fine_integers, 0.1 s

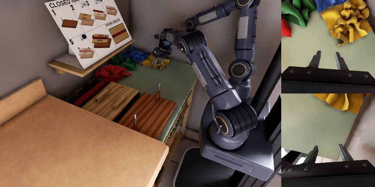R 402 -400 102, 0 0 -100, 34 -94 0, 60. L 546 -249 92, 29 -21 -93, -58 -82 1, 42. Base. Camera 161 797 680, 35 -71 -61, -89 -45 1
40220,-39958,10227,30934,5412,37,6003,54594,-24862,9231,28391,-9042,5225,4222,0,0,0

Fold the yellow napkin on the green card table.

40209,-39982,10212,30938,5403,38,6003,55437,-28826,7564,27750,-10173,5348,4021,-3,14,1
